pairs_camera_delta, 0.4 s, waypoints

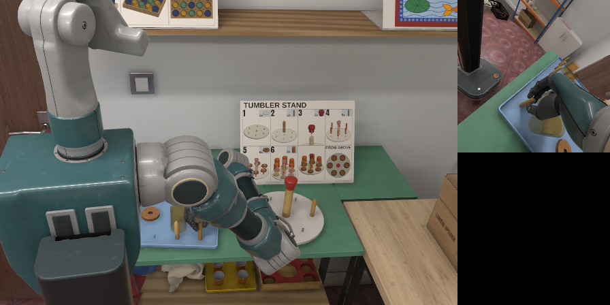R -87 216 1281, -3 83 55, -94 17 -31, 8, tips 15 34 125, 24 59 126, 7 56 126, -10 40 66, -21 39 59. Base. Camera 1867, 4 -83 -56

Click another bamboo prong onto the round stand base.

position x=+0 y=-3 z=-3 grip=-8 thumb thumb_x=+1 thumb_y=+12 thumb_z=-3 index index_x=-2 index_y=-5 index_z=-2 middle middle_x=-1 middle_y=-6 middle_z=-3 ring ring_x=+0 ring_y=+0 ring_z=-3 little little_x=+0 little_y=+1 little_z=-2 | base forward=+0 left=+0 turn_left=+0.0
